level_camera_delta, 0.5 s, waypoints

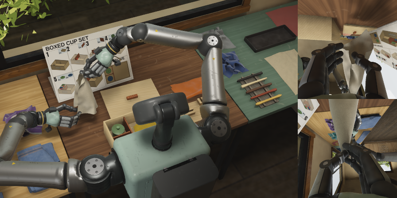R -201 1210 1094, -69 64 -34, 44 0 -90, 0, tips 0 -7 146, 23 -3 145, 0 8 149, -23 -4 145. L -261 1423 1034, 85 31 42, -44 -1 90, 20, tips 0 20 145, 23 -19 146, 0 -18 146, -23 -18 146. Base. Camera 1554, 4 78 62, 100 -5 0

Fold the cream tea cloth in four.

R500500500t500509496i500500500m500489496r500500500 L510500505t500499500i500500500m500500500r500500500 B500500500
